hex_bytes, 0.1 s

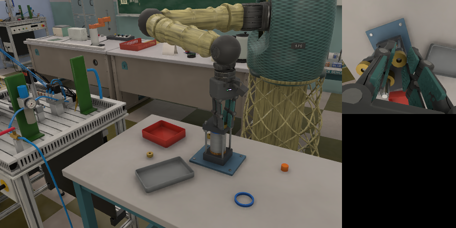R 149 426 833, 0 100 0, -94 0 -35, 22. Base. Camera 607, -2 43 90, 100 5 0

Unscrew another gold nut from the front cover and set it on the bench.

8008008008018017F8B75800800800
